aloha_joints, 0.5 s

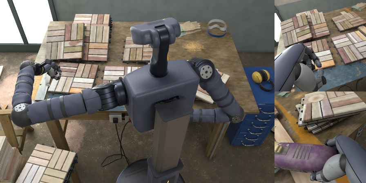R joints -31 35 -57 130 -58 -89 161, 229 -169 92, 65 27 -71, 23 -96 -15, 41, tips 13 11 127, 19 74 126, 3 60 127, -12 58 122, -28 61 109. L joints 50 87 -55 99 123 -53 -13, 472 380 323, -16 -44 -88, -94 34 0, 0, tips 18 -37 106, 19 -56 108, 6 -44 74, -10 -40 66, -21 -39 60. Torso joints 828. Base. Camera -650 366 1380, 62 -24 -75, -36 -93 1
[0.870, 1.527, -0.966, 1.726, 2.147, -0.928, -0.227, 0.00, 0.018, -0.037, 0.106, 0.019, -0.056, 0.108, 0.006, -0.044, 0.074, -0.010, -0.040, 0.066, -0.021, -0.039, 0.060, -0.543, 0.606, -0.995, 2.263, -1.020, -1.551, 2.811, 0.43, 0.013, 0.011, 0.127, 0.019, 0.074, 0.126, 0.003, 0.060, 0.127, -0.012, 0.058, 0.122, -0.028, 0.061, 0.109, 0.828, 0.000, 0.000, 0.000]

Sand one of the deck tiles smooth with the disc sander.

[0.868, 1.529, -0.967, 1.725, 2.152, -0.927, -0.232, 0.00, 0.018, -0.037, 0.107, 0.019, -0.056, 0.107, 0.006, -0.044, 0.075, -0.010, -0.040, 0.066, -0.021, -0.039, 0.060, -0.522, 0.556, -1.003, 2.188, -1.043, -1.535, 2.811, 0.27, 0.022, 0.035, 0.126, 0.020, 0.052, 0.120, 0.004, 0.046, 0.121, -0.012, 0.058, 0.122, -0.028, 0.061, 0.109, 0.828, 0.000, 0.000, 0.000]
